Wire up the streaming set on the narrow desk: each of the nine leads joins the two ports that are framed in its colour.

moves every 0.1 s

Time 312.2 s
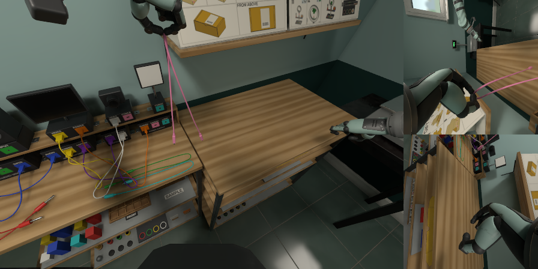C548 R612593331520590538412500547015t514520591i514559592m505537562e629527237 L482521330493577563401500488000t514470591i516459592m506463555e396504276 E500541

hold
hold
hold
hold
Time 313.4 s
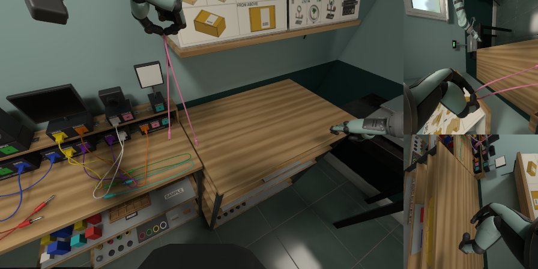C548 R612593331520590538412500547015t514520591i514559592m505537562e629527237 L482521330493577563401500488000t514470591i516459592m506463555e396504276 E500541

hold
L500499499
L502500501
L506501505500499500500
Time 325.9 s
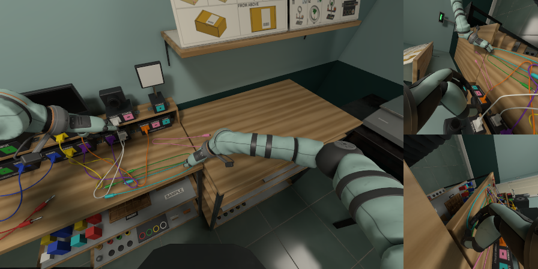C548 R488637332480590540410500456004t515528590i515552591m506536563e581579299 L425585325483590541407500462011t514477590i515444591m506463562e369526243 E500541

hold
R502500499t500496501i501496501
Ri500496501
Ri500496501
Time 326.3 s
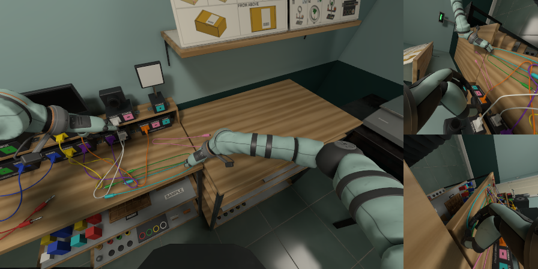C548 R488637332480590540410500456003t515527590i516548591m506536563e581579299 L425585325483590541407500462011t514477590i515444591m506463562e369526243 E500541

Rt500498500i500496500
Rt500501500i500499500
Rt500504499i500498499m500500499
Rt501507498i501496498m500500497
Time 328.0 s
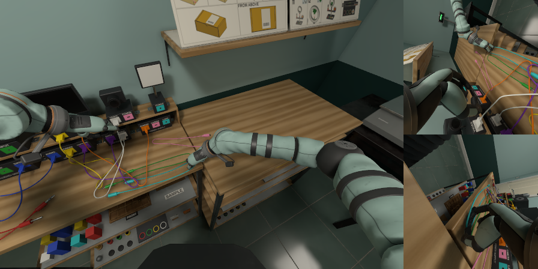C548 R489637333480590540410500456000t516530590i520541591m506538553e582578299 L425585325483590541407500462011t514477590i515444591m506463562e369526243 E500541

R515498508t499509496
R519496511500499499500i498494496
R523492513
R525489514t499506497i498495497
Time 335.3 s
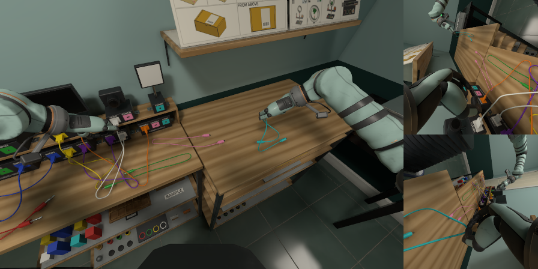C548 R554593354481586547407500463000t515531591i517542592m506538553e612573280 L425585324483590541407500462011t514477590i515444591m506463562e369526243 E500541

R470528487498497499500e491514504
R470528487497498499500
R470528487497498499500t500505498
R470528487498497500500t500504498
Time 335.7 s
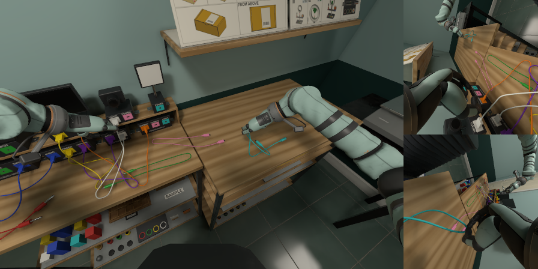C548 R541606348481589543409500459000t515531591i517542592m506538554e608579282 L425585324483590541407500462011t514477590i515444591m506463562e369526242 E500541

R470527487498497500500
R469527487
R469526487499499499500
R470523487t500505498
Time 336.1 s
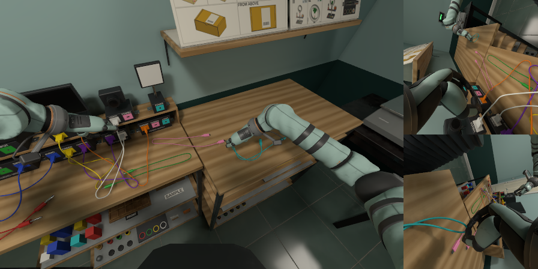C548 R525621342481590539410500456000t515531591i517542592m506538554e601587283 L425585324483590541407500462011t514477590i515444591m506463562e369526242 E500541

R472520488
R483512492t500504498
hold
hold
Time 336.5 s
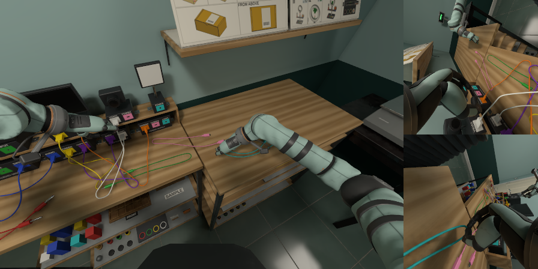C548 R518627339481590539410500456000t515531591i517542592m506538554e597591283 L425585324483590541407500462011t514477590i515444591m506463562e369526242 E500541

hold
Rm500500501
hold
R501498500
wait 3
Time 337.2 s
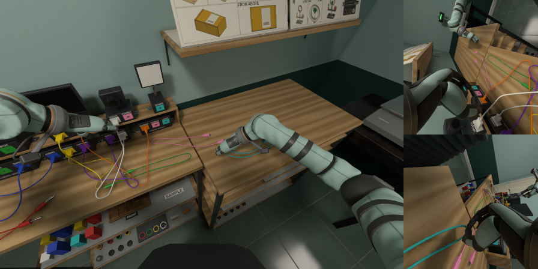C548 R518626339481590539410500456000t515531591i517542592m506538555e597591283 L425585324483590541407500462011t514477590i515444591m506463562e369526242 E500541

R491506496
R481514492
R479515491
R482512492
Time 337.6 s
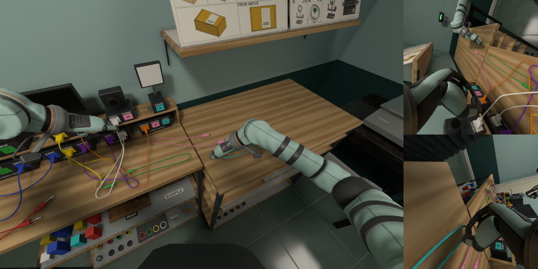C548 R511632337481590539410500456000t515531591i517542592m506538555e593594283 L425585324483590541407500462011t514477590i515444591m506463562e369526242 E500541

R485510493
R488508494
R491506495
R494503496
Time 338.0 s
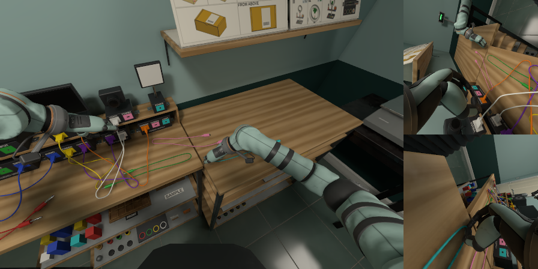C548 R506636334481590539410500456000t515531591i517542592m506538555e589597283 L425585324483590541407500462011t514477590i515444591m506463562e369526242 E500541

R497501497
hold
hold
hold
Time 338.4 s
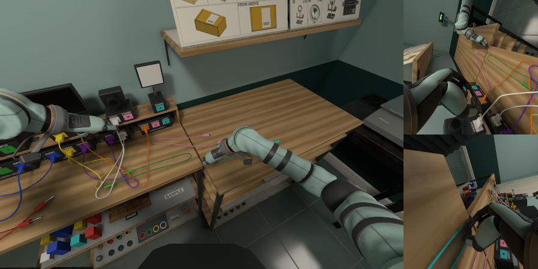C548 R505636334481590539410500456000t515531591i517542592m506538555e589598283 L425585324483590541407500462011t514477590i515444591m506463562e369526242 E500541

hold
Rt500503498i500497498
Rt500499499i499504499m500499503
Rt500494500i499511500m500500505
Rt500492500i498513500m499499506
hold
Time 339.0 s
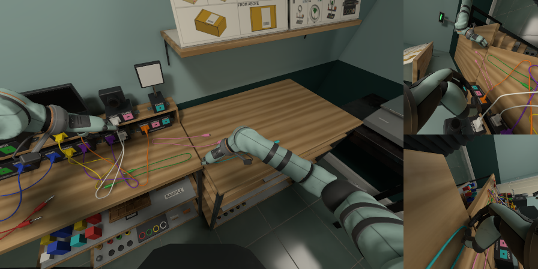C548 R505636334481590539410500456001t515529590i516548591m506537558e589598283 L425585324483590541407500462011t514477590i515444591m506463562e369526242 E500541

Ri499505500m500500503
hold
Rm500500501
R500494499
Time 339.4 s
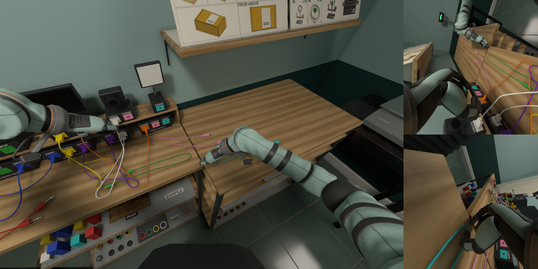C548 R505636334481590539410500456010t515523591i514555592m505537562e589598283 L425585324483590541407500462011t514477590i515444591m506463562e369526242 E500541

R500487499
R495480501
R486476504
R478481507
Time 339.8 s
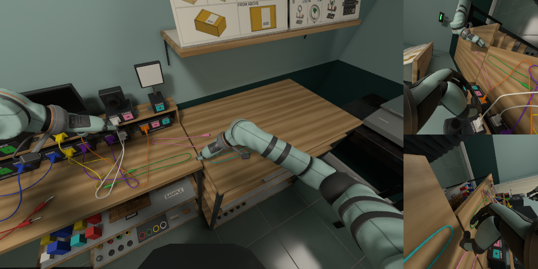C548 R500628335481590539410500456010t515523591i514555592m505537562e587595287 L425585324483590541407500462011t514477590i515444591m506463562e369526242 E500541

R472491511
R471498512
R475500510
R481499507
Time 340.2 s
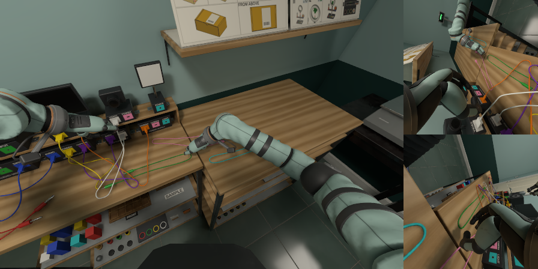C548 R489628340481590539410500456010t515523591i514555592m505537562e576593292 L425585324483590540407500462011t514477590i515444591m506463562e369526242 E500541

R487499505
R493499503
R498499500
hold
hold
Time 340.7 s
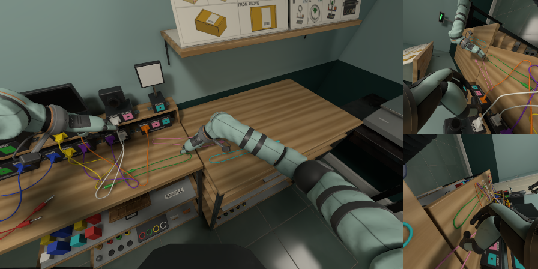C548 R485628342481590539410500456010t515523591i514555592m505537562e572592294 L425585324483590541407500462011t514477590i515444591m506463562e369526242 E500541

hold
hold
R500506499
R500514498
R500516498501500501500
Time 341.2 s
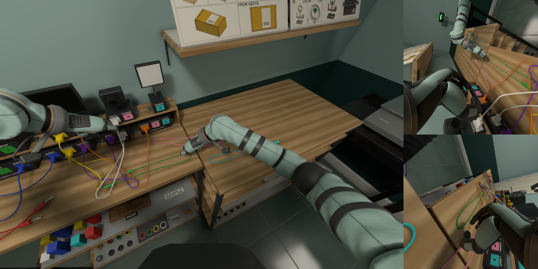C548 R485631341481590539410500456010t515523591i514555592m505537562e571594293 L425585324483590541407500462011t514477590i515444591m506463562e369526242 E500541

R500514499
R501511499
R501507499
R501503499
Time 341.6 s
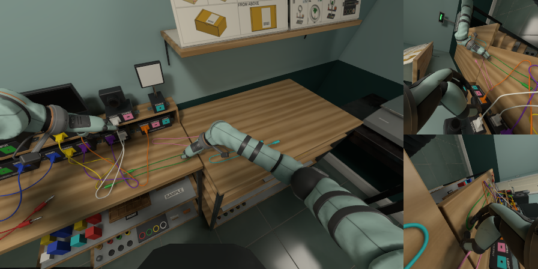C548 R485637341480590540410500456010t514523590i514555591m505537562e570597291 L425585324483590541407500462011t514477590i515444591m506463562e369526242 E500541

hold
hold
Rt500503500i500498500
Rt500505500i500496500
hold
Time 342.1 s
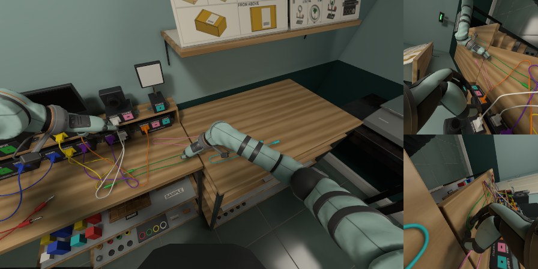C548 R485637341480590540410500456007t514525590i515554591m505536562e570597291 L425585324483590541407500462011t514477590i515444591m506463562e369526243 E500541

Ri501496500
Ri501496500
Ri501496501
Rt500496500i500496501
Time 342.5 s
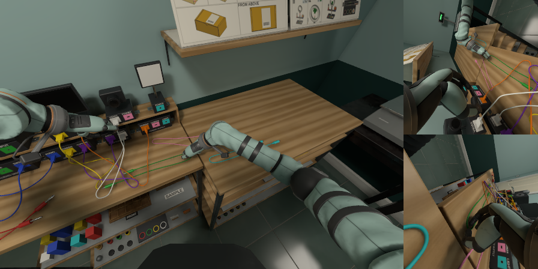C548 R485637341480590540410499456002t514528590i516550591m505536562e570597291 L425585325483590541407500462011t514477590i515444591m506463562e369526243 E500541

Ri500496501
Ri500496500
Ri500496500
Ri500496500
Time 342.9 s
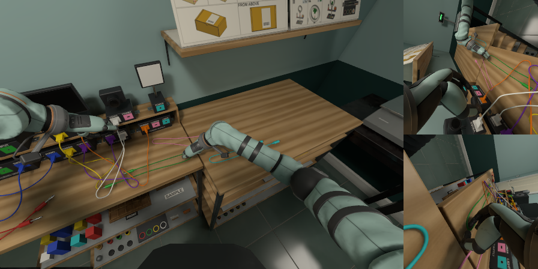C548 R485637341480590540410499456004t514525590i516546591m505536562e570597291 L425585325483590541407500462011t514477590i515444591m506463562e369526243 E500541

Ri500496501
Rt501500500i500501501
Rt501504499i500498499m500500499
Rt501507498i501496498m500500497
Rt501508497i501494497
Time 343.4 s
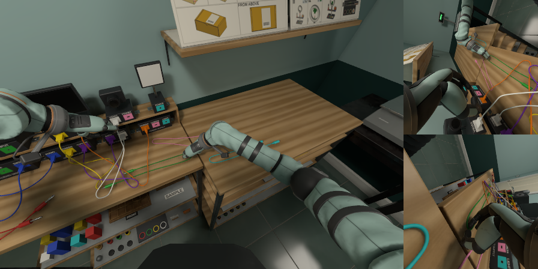C548 R485637341480590540410500456000t515527589i516543590m505536561e570597291 L425585324483590541407500462011t514477590i515444591m506463562e369526243 E500541

Rt501507498i501494498m500500497
Rt501505498m500500497
Rt501506498i501495498
Rt501507498i501494498m500500497
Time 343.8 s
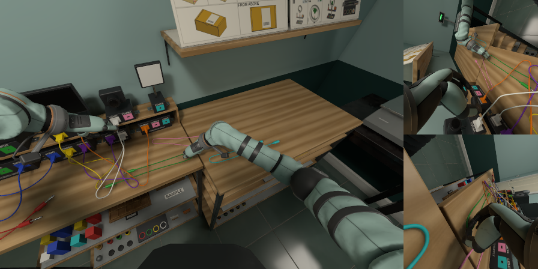C548 R485637341480590540410500456000t515530589i516541590m505536557e570597291 L425585324483590541407500462011t514477590i515444591m506463562e369526243 E500541

Ri501494497
Rm500500497
R505499501t501508497i501493496
R509498503
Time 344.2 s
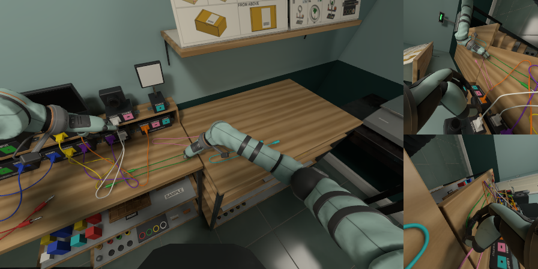C548 R486637342480590540410500456000t515531590i517541591m505536554e571597291 L425585325483590541407500462011t514477590i515444591m506463562e369526243 E500541

R514496506m500501499
R518493508500500499500m500501499
R521489509t501506497i501494496
R524486511t500504499i500496498
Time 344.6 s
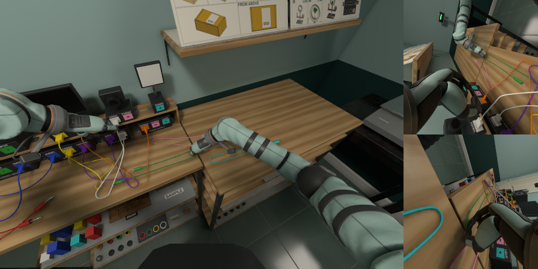C548 R491635344481590540410500456000t515531590i517541591m505537553e575595291 L425585324483590541407500462011t514477590i515444591m506463562e369526242 E500541

R526484511
R527482511m500500501
R527480511t501504498
R526479510
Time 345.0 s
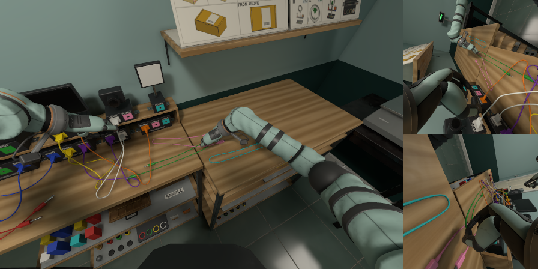C548 R502628350481590540410500456000t514531591i516541592m505537553e581590292 L425585324483590541407500462011t514477590i515444591m506463562e369526242 E500541

R524476509m500500501
R522474508
R519472507
R517470505501500501500
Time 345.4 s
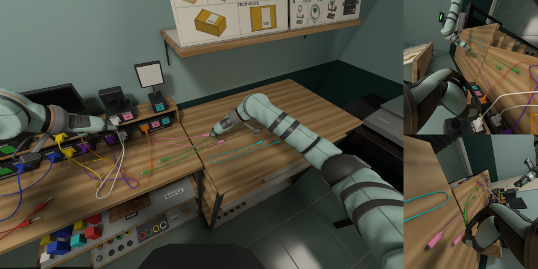C548 R513617355481590540410500456000t515531591i516541592m505537554e587584294 L425585324483590541407500462011t514477590i515444591m506463562e369526242 E500541

R514468503502500501500
R512467503502500501500
R511468503502500501500
R511471502
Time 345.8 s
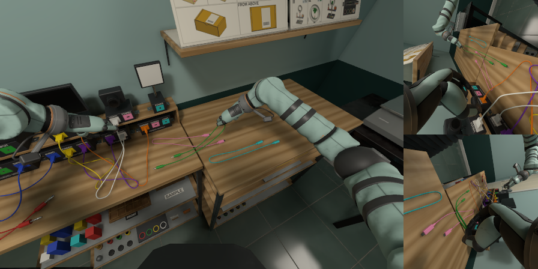C548 R518605356480588542410500456000t515531591i516541592m505537554e591577295 L425585324483590541407500462011t514477590i515444591m506463562e369526242 E500541

R510473501501500501500
R509475501501500501500
R507479501501500501500
R506482501
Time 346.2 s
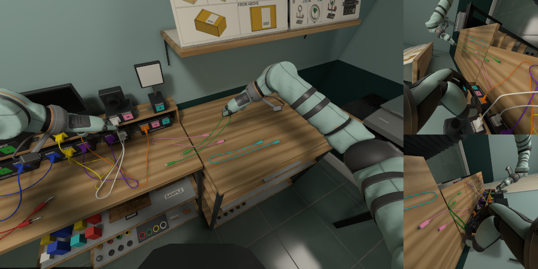C548 R522593358479587544410500456000t515531591i516541592m505537554e594572295 L425585324483590541407500462011t514477590i515444591m506463562e369526242 E500541

R505485500501500500500
R504489500
R502494499
R501497499
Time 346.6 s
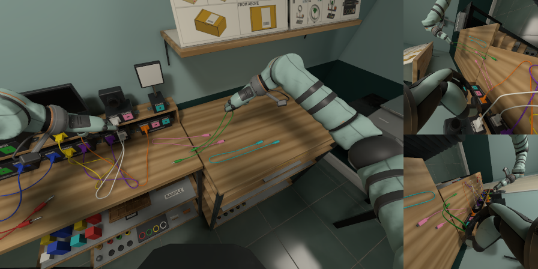C548 R524588358478587545410500456000t515531591i516541592m505537554e594569296 L425585324483590541407500462011t514477590i515444591m506463562e369526242 E500541

hold
hold
hold
R496496496501500501500
R491493493
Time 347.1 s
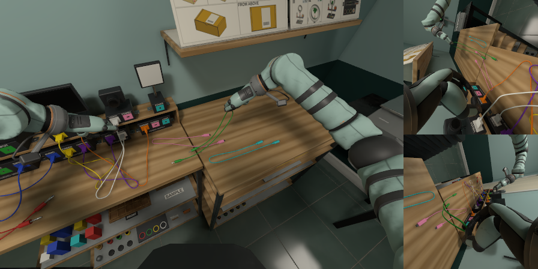C548 R523588358478587545410500456000t515531591i516541592m505537554e594570296 L425585324483590541407500462011t514477590i515444591m506463562e369526242 E500541

R486490490
R482488488501500501500
R478485485502500501500
R475482483
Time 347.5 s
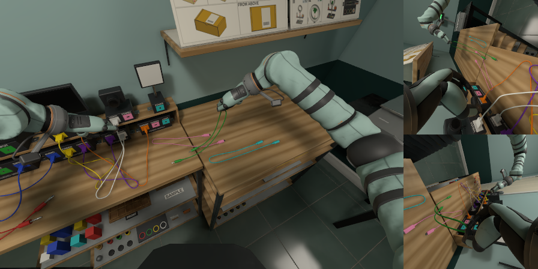C548 R515583353477586547410500456000t515531591i516541592m505537554e593568297 L425585324483590541407500462011t514477590i515444591m506463562e369526242 E500541

R474480483501500501500
R473478483502500501500
R475476484502503501500
R477473485502505502500
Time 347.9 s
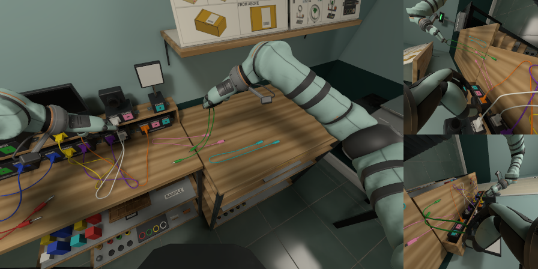C548 R503574346478584549409500458000t515531591i516541592m505537554e589563300 L425585324483590541407500462011t514477590i515444591m506463562e369526242 E500541

R479471485502506502500
R481469486502506501500
R483467487503507501500
R486466487503507501500
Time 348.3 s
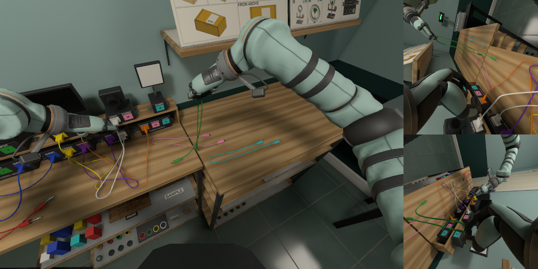C548 R495561341482582554405500467000t515531591i516541592m505537554e585554303 L425585324483590541407500462011t514477590i515444591m506463562e369526242 E500541

R490464488502508501500e491477504
R494463490502508501500
R499462491503508501500
R503462492503509501500
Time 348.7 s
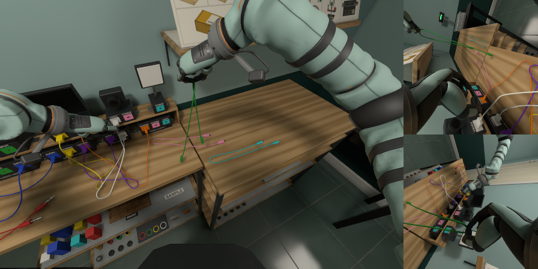C548 R492546337488580559402500479000t515531591i516541592m505537554e582543304 L425585325483590541407500462011t514477590i515444591m506463562e369526243 E500541

R507462494503509501500
R511463496503509501500
R514466498503509500500
R515469499503508500500
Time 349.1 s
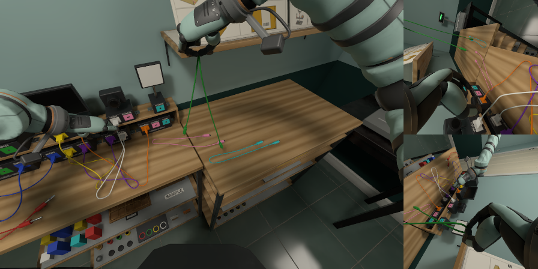C548 R496531335496577563400500493000t515531591i516541592m505537554e584530302 L425585325483590541407500462011t514477590i515444591m506463562e369526243 E500541

R514472499503507500500
R513475499503506500500
R512479500502506500500
R510482500502505500500
